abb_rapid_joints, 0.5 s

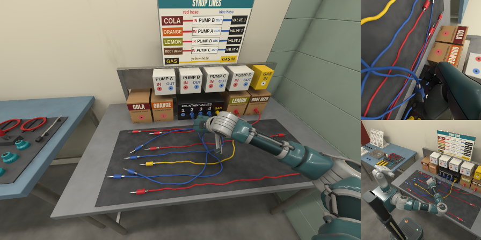R joints 57 56 -62 116 40 -61 -25, 589 -185 99, 60 -45 -67, 41 88 -22, 5, tips 20 31 109, 18 58 110, 7 45 63, -10 42 56, -22 42 51. Torso joints 596. Base. Head -6 41. Camera 136 -11 564, 75 -8 -66, -10 -99 0
MoveAbsJ [56.9,56.0,-62.4,115.5,39.9,-61.1,-25.1], vmax, fine, tool0;
g_MoveTo 5.5;
Set_thumb [19.5,31.0,108.8];
Set_index [18.0,58.0,109.9];
Set_middle [6.6,44.9,63.0];
Set_ring [-10.4,42.4,56.1];
Set_little [-22.1,41.6,50.9];
Set_torso [595.6];
Set_base [0.0,0.0,0.0];
Set_head [-5.9,41.0];

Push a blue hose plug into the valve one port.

MoveAbsJ [65.4,41.7,-66.0,96.9,58.4,-54.9,-53.5], vmax, fine, tool0;
g_MoveTo 0.0;
Set_thumb [17.5,53.0,91.8];
Set_index [24.2,32.8,90.6];
Set_middle [6.6,45.0,62.9];
Set_ring [-10.6,42.6,55.8];
Set_little [-21.5,41.7,51.6];
Set_base [-0.1,0.0,0.0];
Set_head [-5.9,41.1];
